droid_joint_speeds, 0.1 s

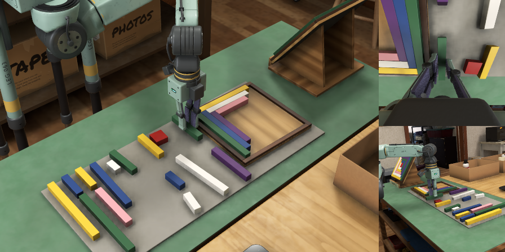R joints -83 107 82 123 -108 -87 -40, 599 127 843, 0 0 -100, -2 -100 0, 17. Torso joints 569. Base. Camera 1419 -580 1769, -57 50 -66, 66 75 0

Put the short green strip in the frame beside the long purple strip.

[-0.06, 0.00, -0.08, -0.29, -0.16, -0.08, 0.31, 0.91, 0.009, 0.000, 0.000, 0.00]
